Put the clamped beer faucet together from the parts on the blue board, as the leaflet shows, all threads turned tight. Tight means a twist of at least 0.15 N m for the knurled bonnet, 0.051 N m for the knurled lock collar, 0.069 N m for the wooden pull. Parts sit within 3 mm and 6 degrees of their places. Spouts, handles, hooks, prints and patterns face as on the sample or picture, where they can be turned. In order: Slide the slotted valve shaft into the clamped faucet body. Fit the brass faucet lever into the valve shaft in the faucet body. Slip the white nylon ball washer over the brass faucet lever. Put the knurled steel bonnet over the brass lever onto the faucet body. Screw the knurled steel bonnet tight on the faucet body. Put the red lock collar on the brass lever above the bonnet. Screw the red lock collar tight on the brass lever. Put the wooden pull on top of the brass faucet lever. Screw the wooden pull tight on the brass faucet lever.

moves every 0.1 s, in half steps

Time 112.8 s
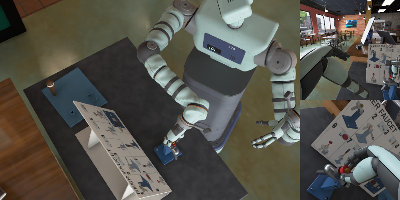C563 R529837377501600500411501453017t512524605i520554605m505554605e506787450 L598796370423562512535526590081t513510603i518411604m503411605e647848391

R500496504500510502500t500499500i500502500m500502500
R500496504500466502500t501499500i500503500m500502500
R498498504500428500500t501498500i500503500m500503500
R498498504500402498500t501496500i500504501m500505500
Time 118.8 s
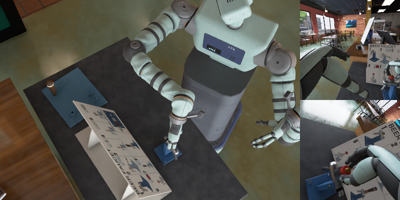C563 R529837377500600501472501404027t512520605i520559605m505559605e489798459 L598796370423562512535526590081t513510603i518411604m503411605e648848391

R498498504498390498500
R498498502498388498500i500501501
R498498502500392498500t501504500i500499501m500497500
R500498502500416498500t501506500i500496500m500495500
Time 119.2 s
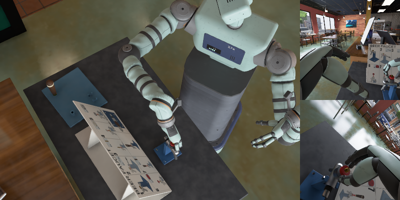C563 R528837377500600501552501415028t512519605i520560606m505559605e486809461 L598796371423562512535526590081t513510603i518411604m503411605e648848391

R502496502498442498500i500494500m500495500
R502496504498468500500t500503500i500496500
R500498504t500504499i500498499m500499499
Rt500508498i500498499m500498499
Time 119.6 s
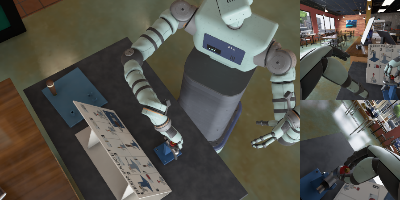C563 R529837377500600500573499432019t513522605i520555605m505555605e488811459 L598796371423562512535526590081t513510603i518411604m503411605e648848391

Rt500509498i500498499
R500496502500504500500t500510497i500496499m500496498
R502496502500520500500t500510497i499495499
R502498502500544500500t500510497m500495499
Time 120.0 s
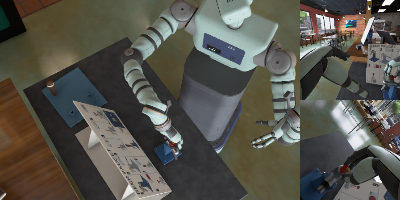C563 R529837377500600500569500427017t513524604i520554605m505554604e487811459 L598796370423562512535526590081t513510603i518411604m503411605e648848391

R500496502502574500500m500496499
R500496502502598500500t501511497
R500496502500608500500
R502496502498610500500
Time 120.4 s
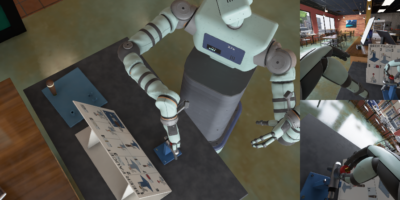C563 R529837377500600501509501400017t513524604i520554605m505554605e485802462 L598796371423562512535526590081t513510603i518411604m503411605e648848391

R502498502498610500500
R500498502500612500500
R500496502500612500500
R500496502500606500500t501508498i500497499m500497499
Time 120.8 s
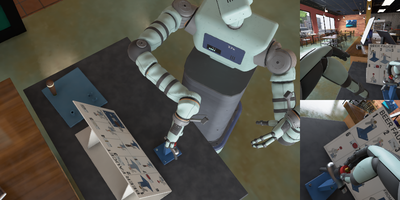C563 R529837377500600500432500427017t512524604i519553605m505554605e498790454 L598796371423562512535526590081t513510603i518411604m503411605e648848391

R500496502500586500500t500503500i500499500m500499500
R500496502500556500500t500499500i500501500m500501500
R500496504500510500500i500502500m500501500
R500498504502466500500t501499500i500503500m500502500
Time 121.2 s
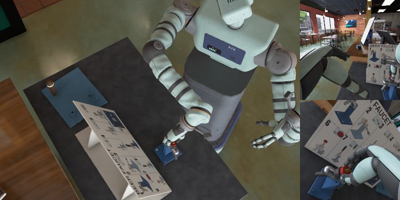C563 R529837377500600500409500459020t511522604i520554605m505555605e508785449 L598796370423562512535526590081t513510603i518411604m503411605e647848391

R500498504502428500500t501498500i500503500m500502500
R500498504500402498500t501497500i500504500m500504500
R498498504500392498500
R498498504500390498500
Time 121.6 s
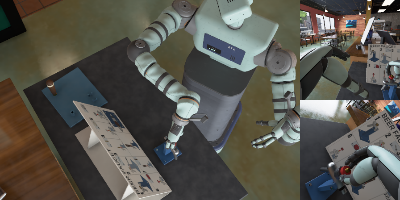C563 R529837377500600501453500412026t513520604i520558605m505559605e492794457 L598796370423562512535526590081t513510603i518411604m503411605e647848391

R498496504500390498500t500499500i500502500
R498496502500390498500t500499500m500501500
R500498502500388498500
R500498502498392498500t500503500i500498500m500497500
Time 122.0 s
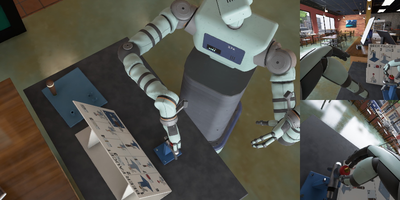C563 R529837377499600501534501406028t513519604i520560605m505560605e485806462 L598796371423562512535526590081t513510603i518411604m503411605e648848391

R500498502498416498500t500505500i500496500m500495500
R500498502500444498500t500505500
R500496502500490500500t500505500i500496500m500495500
R500498504500534500500t500499500i500496500
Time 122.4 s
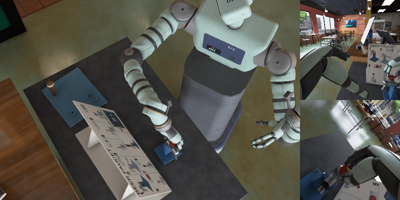C563 R529837377500600500568500427021t513522605i520556605m505555605e487810459 L598796370423562512535526590081t513510603i518411604m503411605e648848391

R500498504500572500500t500501499i500500501m500501500
R500496504500598500500t501505499i500500499m500499499
R500498504500608500500t501510498i500498499m500497499
R502498502500610500500t501511497i499496498m500495498
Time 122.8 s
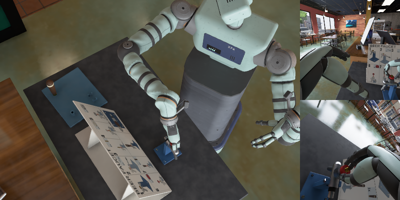C563 R529837378500600501509501400019t513524604i520555605m505555605e485802462 L598796371423562512535526590081t513510603i518411604m503411605e648848391

R502496502500612500500m500495498
R502496502500612502500m500494498
R502496500500610502500t502509498
R500496502500606502500t501507499i500497500m500496499
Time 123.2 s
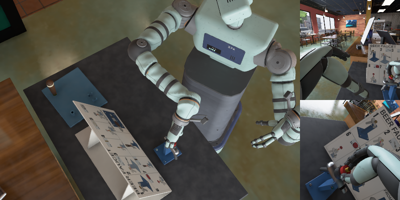C563 R529838377501600501432501427017t512524604i519554604m506554605e498789454 L598796370423562512535526590081t513510603i518411604m503411605e647848391

R500494502500586502500t501503500i500499500m500499500
R500494502500560502500t500500499i500501500m500501500
R500496504500532500500t500499500i500502500m500502500
R500496504500510500500t501499500i500503500m500502500
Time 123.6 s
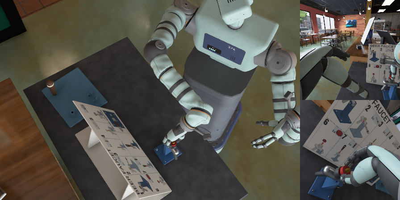C563 R529837377500600500406500466020t511522604i520555605m506556605e510784449 L598796370423562512535526590081t513510603i518411604m503411605e647848391

Rt501498500i500503500m500503500
hold
Ri500501500
Rt500498500i500501500m500502500
R500496504500488500500t501498500i500502500
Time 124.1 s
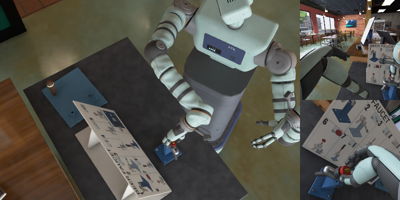C563 R529837377500600500406500466025t512520604i520558605m506559605e511784449 L598796370423562512535526590081t513510603i518411604m503411605e648848391

R500498504500466500500i500502501
R498498504500438500500
R498498504500410498500
R498498504500394498500
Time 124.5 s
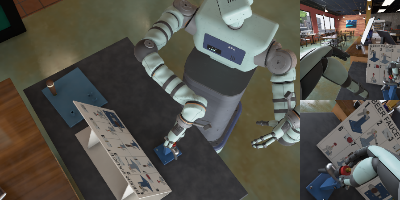C563 R529837377500600501430501429028t513519604i520560606m506560605e499789453 L598796370423562512535526590081t513510603i518411604m503411605e647848391

R496496502498390498500
R498496502498390500500
R500498502500390500500
R500498502500390498500
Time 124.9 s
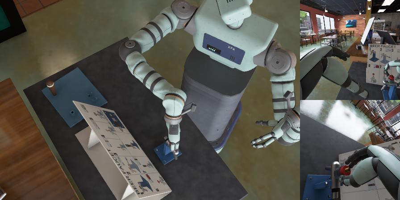C563 R529837377499600501506501400028t513519604i520560606m506560605e486801461 L598796371423562512535526590081t513510603i518411604m503411605e648848391

R498496502500390498500
R498498502500402498500t500505500i500494500m500495500
R500498502498424498500t500510500
R502498502498460498500i500494500m500495500
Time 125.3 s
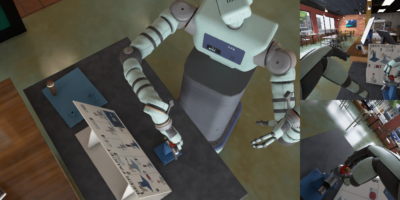C563 R529837377500600500570500428021t513522604i520556606m506556605e487810459 L598796370423562512535526590081t513510603i518411604m503411605e648848391

R500496504500504500500t500499500i500494500m500495500
R500498504500548502500m500495500
R500498502500586502500t500505499i500497499m500498499
R500498504500604500500t501512497i499496498m499498498
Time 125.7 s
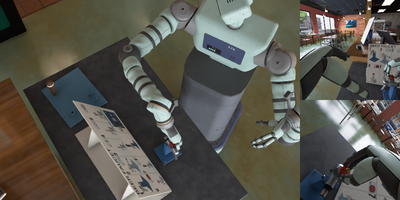C563 R529837377500600501545501411018t512521605i520552606m506553606e485807462 L598796370423562512535526590081t513510603i518411604m503411605e648848391

R500498504500610500500t502516496i499495498m499497498
R500496504498596500500m499496498
R500496502498568500500t503513497i499494498m500495498
R500496500498540500500i499493498
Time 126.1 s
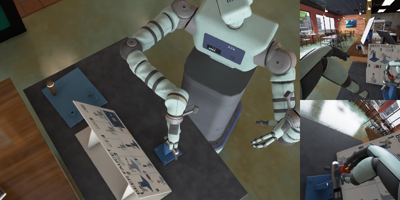C563 R529837377501600500479501402016t512524604i520553606m505554605e488796460 L598796371423562512535526590081t513510603i518411604m503411605e648848391

hold
R498496502500504502500
hold
R500496502
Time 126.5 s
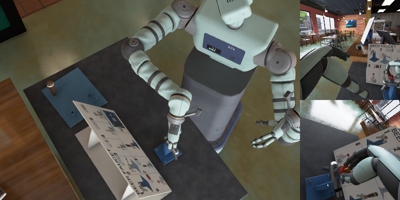C563 R529837377500600500472500404016t513524605i520553605m505553605e489795459 L598796371423562512535526590081t513510603i518411604m503411605e647848391

R500496502500508500500
R500496502500520500500
R500496502500542500500
R500496502500570500500
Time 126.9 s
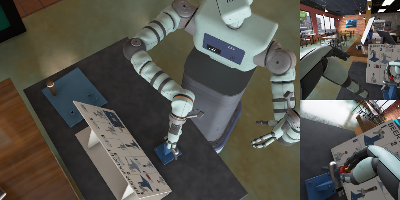C563 R529837377500600501456501410016t513524605i520553605m505553605e492792457 L598796371423562512535526590081t513510603i518411604m503411605e648848391

R502496502500586500500
R500496502498590502500
R500496502498578502500
R500496502500556502500
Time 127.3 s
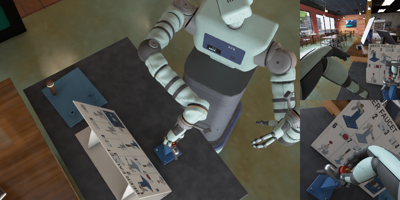C563 R529837377500600500412500453016t512524605i520553605m505554605e507785450 L598796370423562512535526590081t513510603i518411604m503411605e648848391

R500496504500532500500
hold
hold
hold
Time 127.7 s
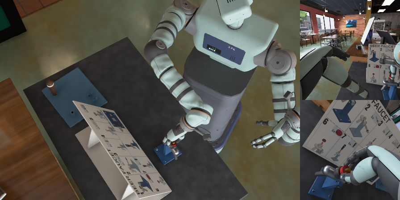C563 R529837377501600500406500466016t512524605i520553606m505554605e511783449 L598796370423562512535526590081t513510603i518411604m503411605e647848391

hold
R500496502500502500500t501506498i499497499m500497499
Rt500499500i500499500m500499500
Ri500501500m500501500
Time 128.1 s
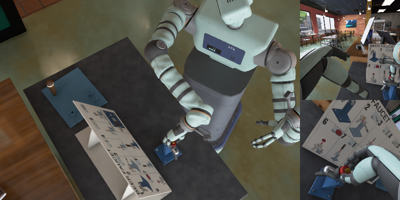C563 R529837377500600500406500467018t512523605i520554606m505554605e511783449 L598796370423562512535526590081t513510603i518411604m503411605e648848391

R500496504500498500500t500499500i500502500m500502500
R500496504500484500500t500498500i500502500m500503500
R500498502500462500500t500497500i500503500m500503500
R498498502500432500500t501495500i500505500m500506500
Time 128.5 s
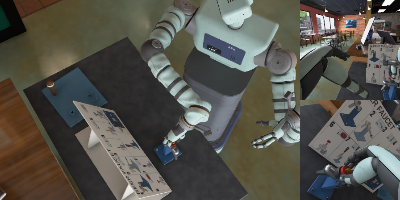C563 R529837377500600501415500448024t512521605i520557606m505558605e507784450 L599796370423562512535526590081t513510603i518411604m503411605e648848391

R498498504500406500500t501497500
R496498504500396498500m500502500
R496496504500394498500
R498496504498392498500
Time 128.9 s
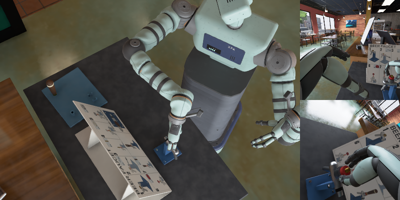C563 R529837377500600501476501403029t513519605i520560606m505561605e490795458 L598796371423562512535526590081t513510603i518411604m503411605e647848391

R500498502498392498500
R498498502500392500500
R498498502500398498500t500504500i500495500m500497500
R500498502498420498500t500506500i500493500m500492500
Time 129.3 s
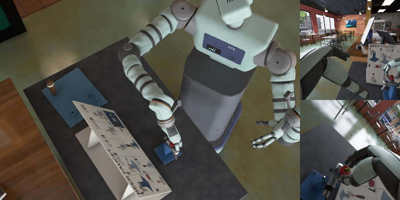C563 R529837377500600501551500414026t513520605i520558606m505559605e485806462 L598796370423562512535526590081t513510603i518411604m503411605e648848391

R500498502498450498500i500493500m500490500
R500498504500488500500t500505500i500493499m500495500
R500496504500524500500t500501500i500497500m500497500
R500496502500560500500t500505499i499497499m500498499
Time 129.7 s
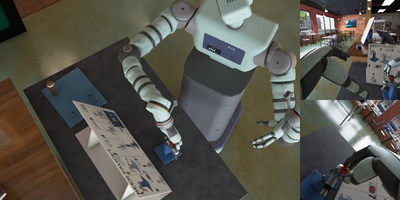C563 R529837377500600500550500413018t513522605i520553606m505554606e485808461 L598796370423562512535526590081t513510603i518411604m503411605e648848391

R500498504500584500500t501510497i499495498m500496498
R500498504500594500500t502514496i499494498m500495497
R500496502500592500500t502512496
R500496502498570500500t502513496i499492498m500493497
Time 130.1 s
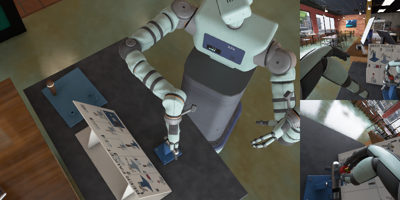C563 R529837377501600500486500401016t512524604i520552605m506553605e486798461 L598796371423562512535526590081t513510603i518411604m503411605e648848391

R500496502498546502500
R500496502500522500500i499493498m499493498
R498496502500508500500
hold
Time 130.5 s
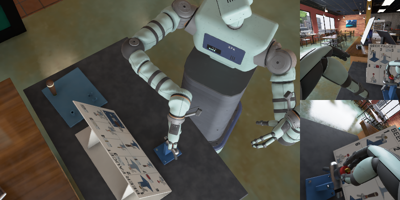C563 R529837377500600500471500404016t511524604i521551605m505553605e489795459 L598796370423562512535526590081t513510603i518411604m503411605e648848391

hold
R500496504500512500500t505513496i498494498
R500496504500530500500
R500496504500558500500
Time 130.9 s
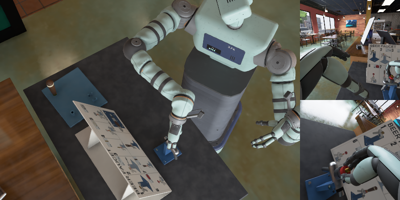C563 R529837377500600500456500410016t512524604i520552605m505553605e491793458 L598796370423562512535526590081t513510603i518411604m503411605e648848391

R500496504500580500500
R500496502500590500500
R500496504500588500500
R498496504500568502500t508513497
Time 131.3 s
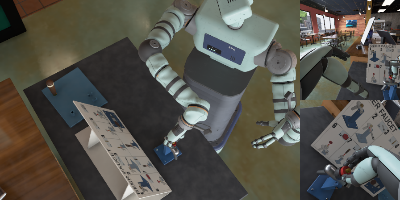C563 R529837377500600500411500454016t508524604i520551605m505554606e506785451 L599796370423562512535526590081t513510603i518411604m503411605e648848391

R498494506500542500500m500491496
R498494506500522500500t511513497
hold
hold
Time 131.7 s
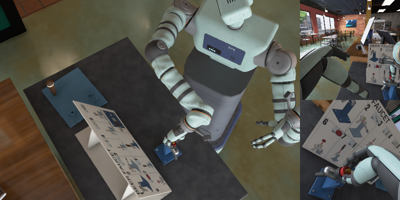C563 R529837377500600500406500467015t507524604i521550605m506554606e512783449 L598796370423562512535526590081t513510603i518411604m503411605e648848391

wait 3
Rm498490496
hold
Rt507508499i499497499m499494498
Rt501501500i500499500m501499500
Rt500499500i500501500m501501500
Rt501498500i500502500m500501500
R498488506t502498500i500503500m500502500
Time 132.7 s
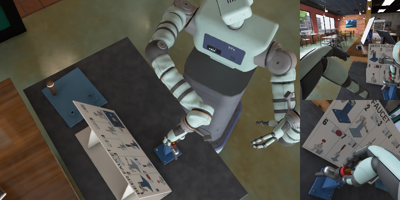C563 R529837377500600500406500467019t507523604i521552605m506557606e512783449 L598796370423562512535526590081t513510603i518411604m503411605e648848391

R498468506t501497500i499503500m500502499
R489454517500496500500t502493500i499510500m500506499
R469456539500492500500t503495500
R449466560500488498500t504498501i500505500m499502500
